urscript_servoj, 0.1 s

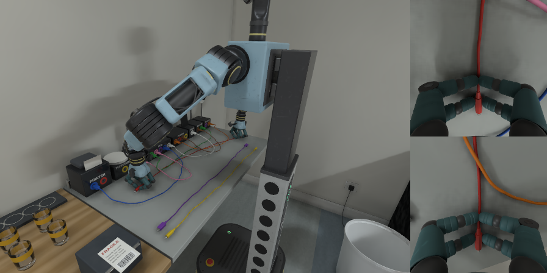R joints 40 85 -101 109 57 -34 68, 245 -395 -8, 3 6 -100, 89 -45 0, 0, tips 19 -6 110, 19 8 110, -19 13 107, -19 -13 107. L joints 26 60 -64 93 60 -59 42, 381 319 -8, 2 -6 -100, -99 -15 -1, 0, tips 19 6 110, 19 -8 110, -19 -13 107, -19 13 107. Torso joints 800. Base. Camera -232 823 566, 47 -79 -40, -85 -52 2
servoj([0.6972, 1.4817, -1.7579, 1.9054, 0.9954, -0.5855, 1.1837]) # right
rq_move(255) # right
set_thumb([0.019, -0.006, 0.110]) # right
set_index([0.019, 0.008, 0.110]) # right
set_middle([-0.019, 0.013, 0.107]) # right
set_ring([-0.019, -0.013, 0.107]) # right
servoj([0.4572, 1.0490, -1.1192, 1.6306, 1.0461, -1.0237, 0.7293]) # left
rq_move(255) # left
set_thumb([0.019, 0.006, 0.110]) # left
set_index([0.019, -0.008, 0.110]) # left
set_middle([-0.019, -0.013, 0.107]) # left
set_ring([-0.019, 0.013, 0.107]) # left
set_torso([0.800])
set_base([0.000, 0.000, 0.0000])

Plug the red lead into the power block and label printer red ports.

servoj([0.6948, 1.4747, -1.7602, 1.8956, 0.9994, -0.5796, 1.1791]) # right
set_thumb([0.019, -0.003, 0.106]) # right
set_index([0.019, 0.002, 0.105]) # right
set_middle([-0.019, 0.009, 0.106]) # right
set_ring([-0.019, -0.009, 0.106]) # right
servoj([0.4552, 1.0432, -1.1210, 1.6198, 1.0489, -1.0194, 0.7241]) # left
set_thumb([0.019, 0.004, 0.107]) # left
set_index([0.019, -0.003, 0.106]) # left
set_middle([-0.019, -0.010, 0.106]) # left
set_ring([-0.019, 0.010, 0.106]) # left
set_torso([0.799])
set_base([0.000, 0.000, -0.0001])
